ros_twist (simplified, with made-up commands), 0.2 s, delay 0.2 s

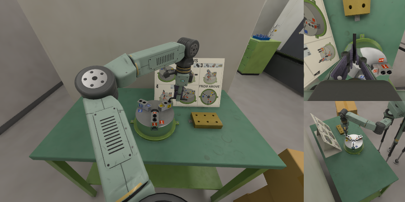R 744 -2 162, 0 0 -100, -99 -10 0, 7. Base. Camera 240 20 527, 76 18 -63, 23 -97 0

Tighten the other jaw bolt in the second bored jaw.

twist: {linear: {x: -0.065, y: 0.014, z: 0.000}, angular: {x: 0.00, y: -0.01, z: -1.57}}
gripper: {position: 0.000}
cmd_vel: {linear: {x: 0.000, y: 0.000}, angular: {z: 0.00}}
